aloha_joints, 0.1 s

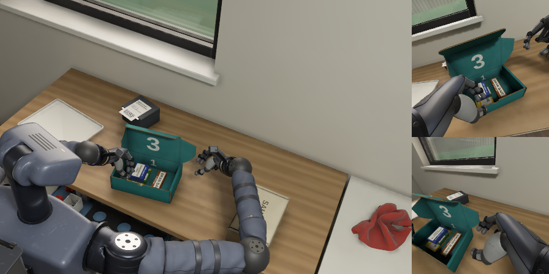R joints 72 62 -74 90 111 -43 16, 594 -225 938, -13 63 -76, 98 21 0, 40, tips 15 19 125, 23 75 126, 6 75 125, -10 40 66, -21 39 59. L joints 58 28 -67 122 32 -88 92, 487 -3 906, 4 -38 -92, -99 -11 0, 15, tips 15 -33 124, 23 -63 125, 6 -63 125, -10 -40 66, -21 -39 59. Torso joints 633. Base. Camera -457 -553 2160, 68 21 -70, 36 -93 8
[1.016, 0.493, -1.164, 2.137, 0.555, -1.544, 1.609, 0.15, 0.015, -0.033, 0.124, 0.023, -0.063, 0.125, 0.006, -0.063, 0.125, -0.010, -0.040, 0.066, -0.021, -0.039, 0.059, 1.249, 1.074, -1.298, 1.574, 1.936, -0.759, 0.284, 0.42, 0.015, 0.019, 0.125, 0.023, 0.075, 0.126, 0.006, 0.075, 0.125, -0.010, 0.040, 0.066, -0.021, 0.039, 0.059, 0.633, 0.000, 0.000, 0.000]

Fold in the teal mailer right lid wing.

[1.041, 0.358, -1.215, 2.033, 0.508, -1.575, 1.627, 0.17, 0.015, -0.031, 0.124, 0.023, -0.062, 0.125, 0.006, -0.062, 0.125, -0.010, -0.040, 0.066, -0.021, -0.039, 0.060, 1.246, 0.943, -1.249, 1.318, 2.049, -0.829, 0.145, 0.48, 0.015, 0.016, 0.125, 0.023, 0.078, 0.126, 0.006, 0.078, 0.125, -0.010, 0.040, 0.066, -0.021, 0.039, 0.059, 0.631, 0.000, 0.000, 0.000]
